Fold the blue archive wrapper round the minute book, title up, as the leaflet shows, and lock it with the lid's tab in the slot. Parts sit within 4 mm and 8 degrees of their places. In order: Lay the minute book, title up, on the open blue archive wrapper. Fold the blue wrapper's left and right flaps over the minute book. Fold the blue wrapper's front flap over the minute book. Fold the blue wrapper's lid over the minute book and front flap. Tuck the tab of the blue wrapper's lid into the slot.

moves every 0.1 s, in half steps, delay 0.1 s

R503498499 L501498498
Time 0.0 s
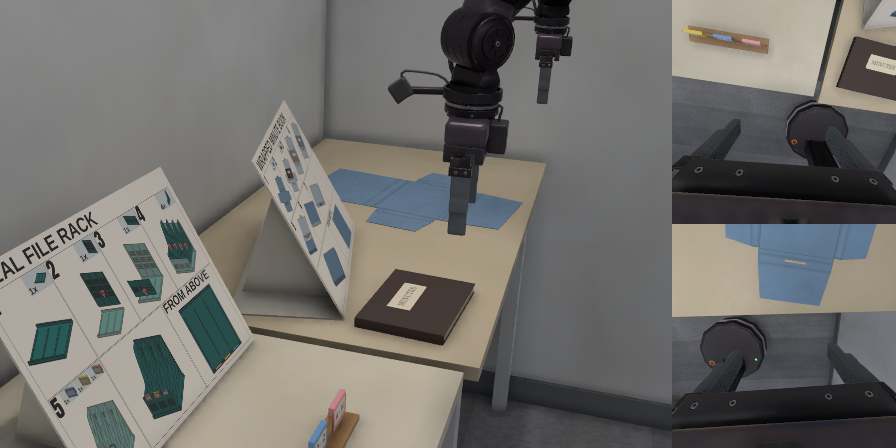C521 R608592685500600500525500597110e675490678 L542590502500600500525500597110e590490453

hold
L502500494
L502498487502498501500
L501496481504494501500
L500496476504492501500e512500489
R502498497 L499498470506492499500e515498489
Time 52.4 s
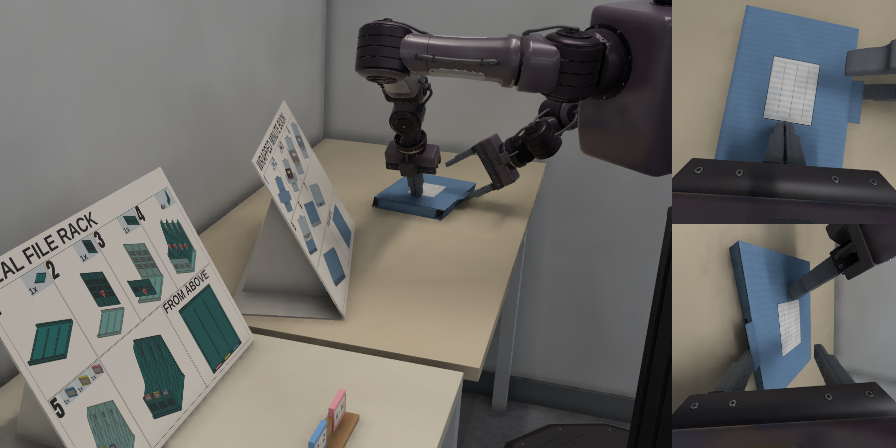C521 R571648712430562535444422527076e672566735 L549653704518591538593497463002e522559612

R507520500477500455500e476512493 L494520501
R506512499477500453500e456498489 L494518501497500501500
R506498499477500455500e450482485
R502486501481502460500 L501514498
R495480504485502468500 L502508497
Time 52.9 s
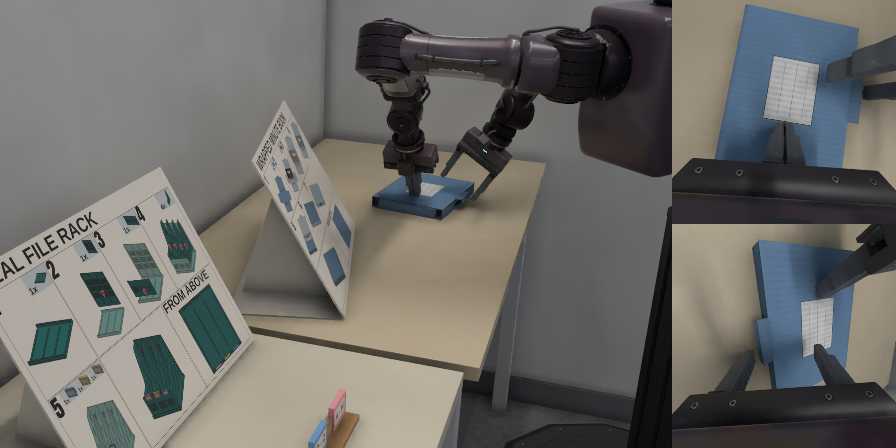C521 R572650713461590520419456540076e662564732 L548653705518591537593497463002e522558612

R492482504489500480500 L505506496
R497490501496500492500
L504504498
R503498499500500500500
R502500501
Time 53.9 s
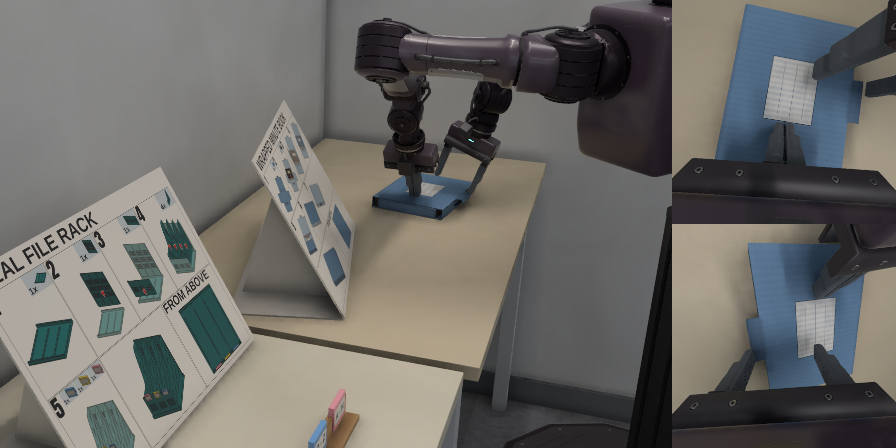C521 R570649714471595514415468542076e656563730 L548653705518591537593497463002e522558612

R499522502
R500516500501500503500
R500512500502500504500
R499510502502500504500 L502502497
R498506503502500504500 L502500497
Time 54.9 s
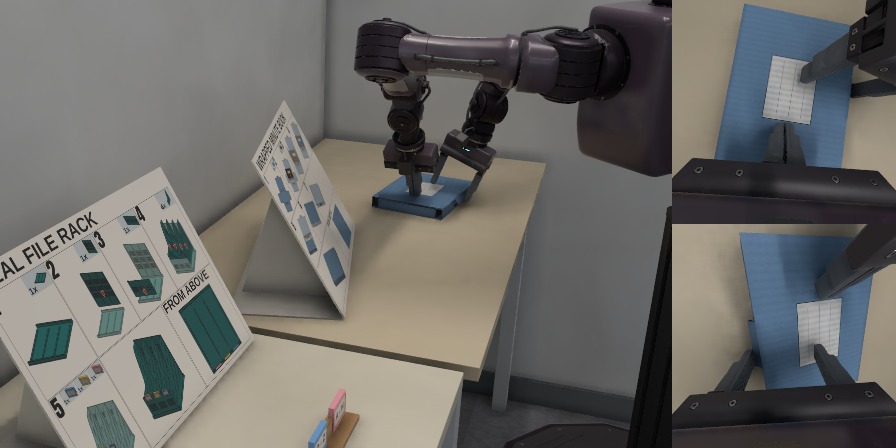C521 R568654715470594515416466542076e655566729 L548652705518591536593497463002e522558612

R496504502 L503504499
R496504502 L504506498
R496504502
R496504502 L504506498
R496502502
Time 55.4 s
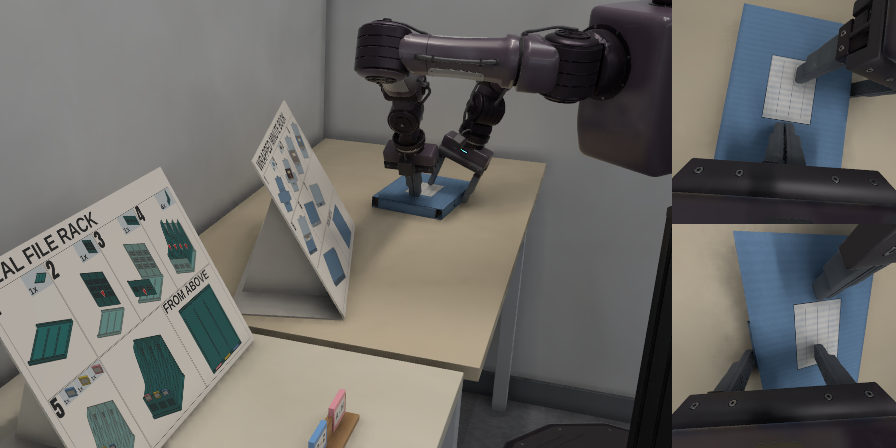C521 R567655715470594515415467542077e654566728 L548653705518591537593497463002e522559612

hold
hold
R511486498501500503533 L505490496498500499540
R524468497 L504468491498500499540e498480492
R535436509 L500432478500500500540
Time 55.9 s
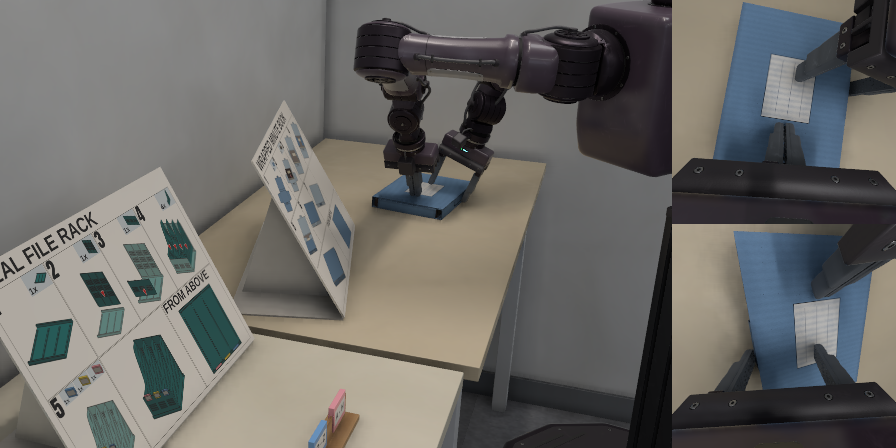C521 R568654715470594515416466542076e655566729 L548652704518591536593496463002e522558612

R537412523 L498414460500500500540
R529426522 L499430463500500500540
R517454514 L500456476500500500540
R509480508 L500482490500500500540
L501494498500500500540
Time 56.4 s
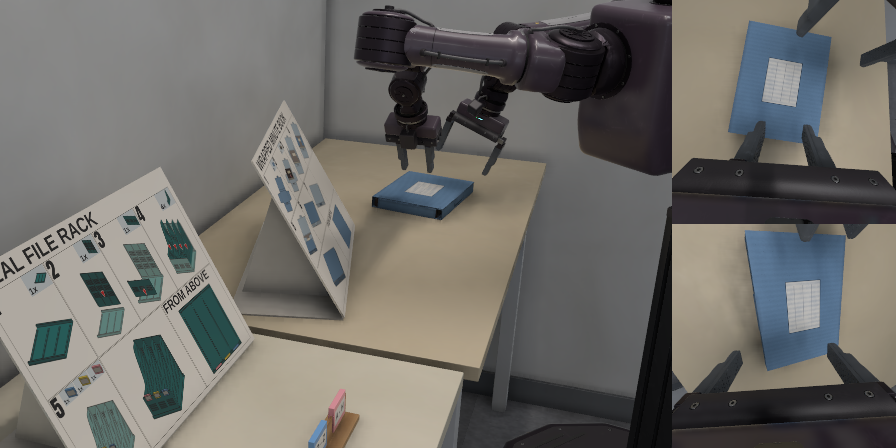C521 R574637720469594516416465542110e664557733 L547635696518591537593497463054e522552600

L502498501500500500540
L503498499500500500535
hold
hold
hold
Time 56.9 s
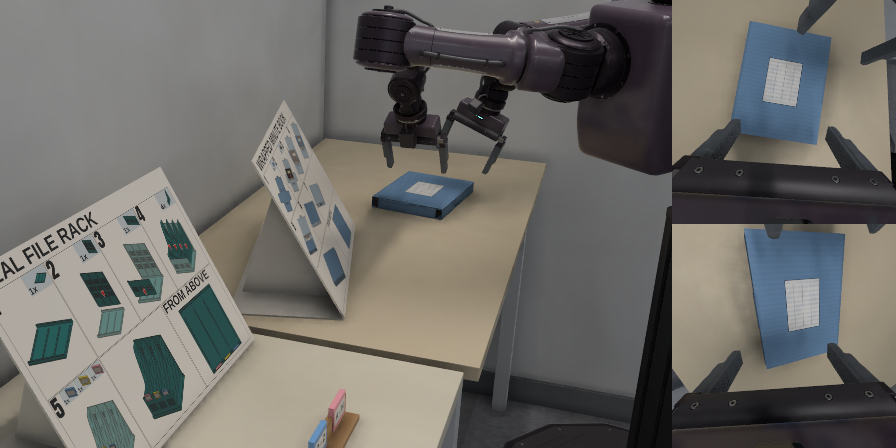C521 R574637720469594515416466542110e664557733 L547635696518591537593496463110e522552600

hold
hold
L504498501
R506498499
hold
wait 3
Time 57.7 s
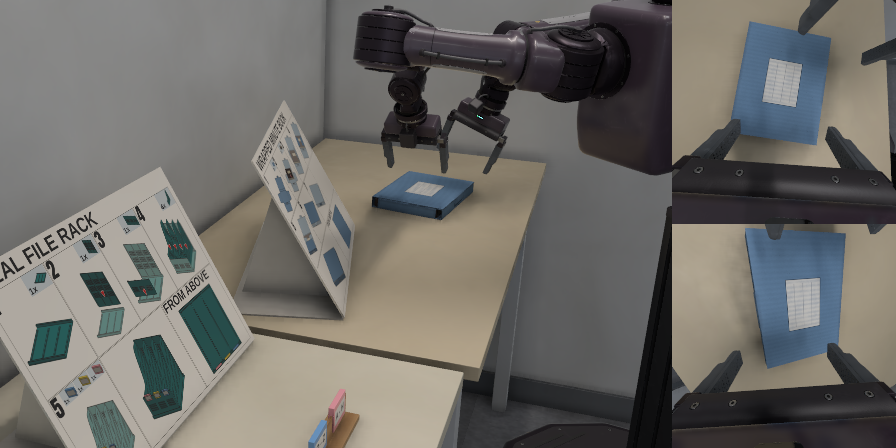C521 R575637720469594515416466542110e664557733 L547635697518591537593496463110e522552600

hold
hold
hold
hold
hold
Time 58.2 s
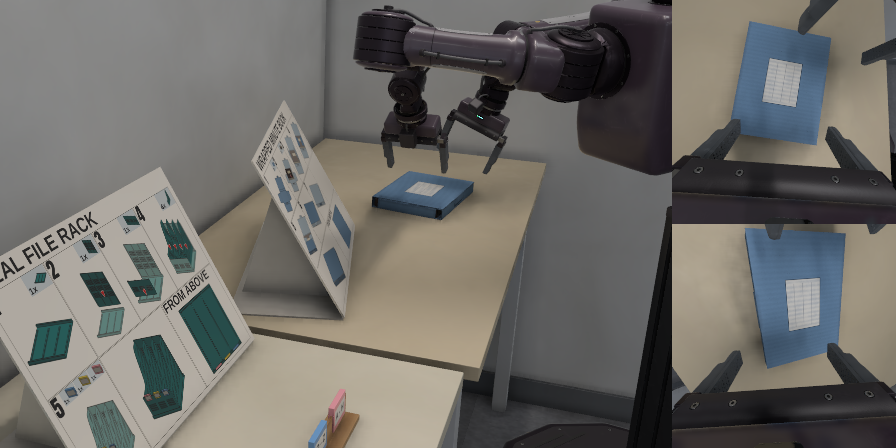C521 R575637720469594515416466542110e664557733 L547635697518591537593496463110e522552600

hold
hold
hold
hold
hold
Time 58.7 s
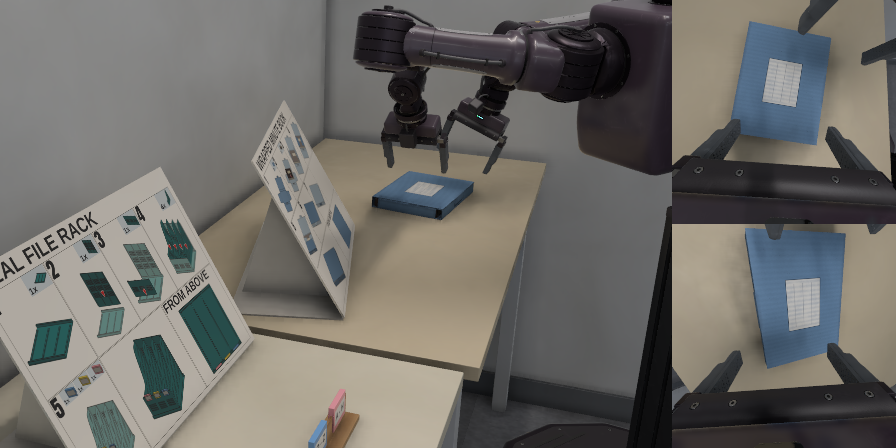C521 R575637720469594515416466542110e664557733 L547635697518591537593496463110e522552600

hold
hold
hold
hold
hold
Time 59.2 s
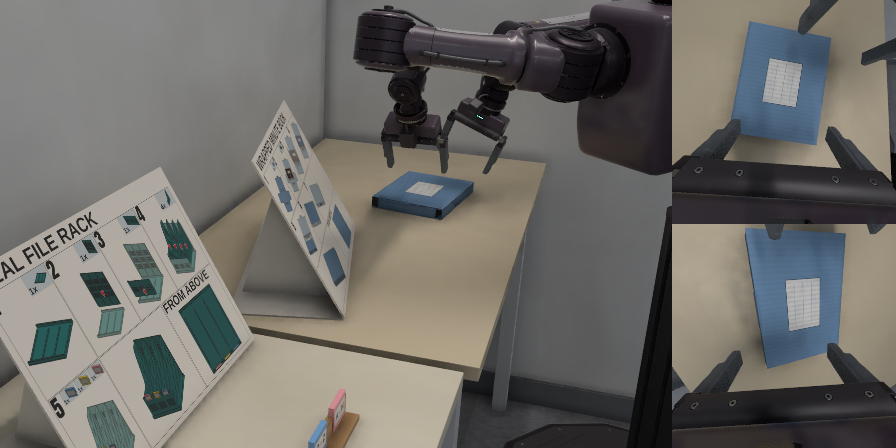C521 R575637720469594515416466542110e664557733 L547635697518591537593496463110e522552600

done
